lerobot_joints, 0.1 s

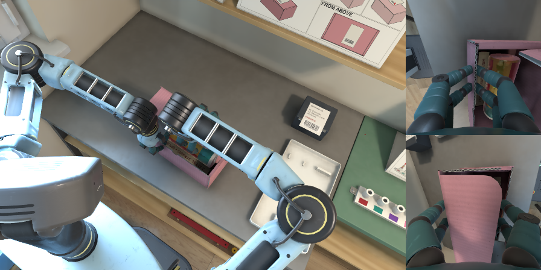R joints 119 20 -97 109 -87 84 91, 442 -4 222, 40 -1 -91, -91 3 -40, 89, tips 19 -53 131, 19 53 131, -19 53 131, -19 -53 131. L joints 103 46 -104 129 -96 79 82, 392 120 91, 19 0 -98, 98 -2 19, 0, tips 19 6 130, 19 -7 130, -19 -7 130, -19 5 130. Torso joints 604. Base. Camera 89 -206 940, 42 23 -88, 56 -83 5
{"right_j1.pos": 119.3, "right_j2.pos": 19.9, "right_j3.pos": -97.0, "right_j4.pos": 109.3, "right_j5.pos": -86.9, "right_j6.pos": 84.3, "right_j7.pos": 90.6, "right_grip.pos": 80, "right_thumb_x.pos": 18.6, "right_thumb_y.pos": -52.7, "right_thumb_z.pos": 131.0, "right_index_x.pos": 18.6, "right_index_y.pos": 52.8, "right_index_z.pos": 131.2, "right_middle_x.pos": -18.6, "right_middle_y.pos": 52.9, "right_middle_z.pos": 131.0, "right_ring_x.pos": -18.6, "right_ring_y.pos": -53.0, "right_ring_z.pos": 131.5, "left_j1.pos": 103.3, "left_j2.pos": 45.8, "left_j3.pos": -103.8, "left_j4.pos": 129.0, "left_j5.pos": -96.3, "left_j6.pos": 79.4, "left_j7.pos": 82.2, "left_grip.pos": 0, "left_thumb_x.pos": 19.0, "left_thumb_y.pos": 5.7, "left_thumb_z.pos": 129.9, "left_index_x.pos": 18.6, "left_index_y.pos": -7.0, "left_index_z.pos": 130.1, "left_middle_x.pos": -18.6, "left_middle_y.pos": -7.4, "left_middle_z.pos": 130.2, "left_ring_x.pos": -18.6, "left_ring_y.pos": 5.4, "left_ring_z.pos": 129.9, "t1.pos": 604.4, "forward.pos": 0.0, "left.pos": 0.0, "turn_left.pos": 0.0}

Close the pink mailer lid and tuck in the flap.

{"right_j1.pos": 119.9, "right_j2.pos": 19.3, "right_j3.pos": -92.4, "right_j4.pos": 101.1, "right_j5.pos": -76.6, "right_j6.pos": 90.1, "right_j7.pos": 83.4, "right_grip.pos": 79, "right_thumb_x.pos": 19.3, "right_thumb_y.pos": -52.1, "right_thumb_z.pos": 131.1, "right_index_x.pos": 18.6, "right_index_y.pos": 52.8, "right_index_z.pos": 131.3, "right_middle_x.pos": -18.6, "right_middle_y.pos": 53.1, "right_middle_z.pos": 131.0, "right_ring_x.pos": -18.6, "right_ring_y.pos": -52.0, "right_ring_z.pos": 131.7, "left_j1.pos": 103.4, "left_j2.pos": 45.9, "left_j3.pos": -103.8, "left_j4.pos": 129.2, "left_j5.pos": -96.5, "left_j6.pos": 79.4, "left_j7.pos": 82.6, "left_grip.pos": 0, "left_thumb_x.pos": 19.0, "left_thumb_y.pos": -15.9, "left_thumb_z.pos": 116.4, "left_index_x.pos": 18.6, "left_index_y.pos": 24.9, "left_index_z.pos": 108.1, "left_middle_x.pos": -18.6, "left_middle_y.pos": 25.4, "left_middle_z.pos": 107.1, "left_ring_x.pos": -18.6, "left_ring_y.pos": -24.9, "left_ring_z.pos": 107.4, "t1.pos": 604.6, "forward.pos": -0.1, "left.pos": -0.1, "turn_left.pos": 0.0}
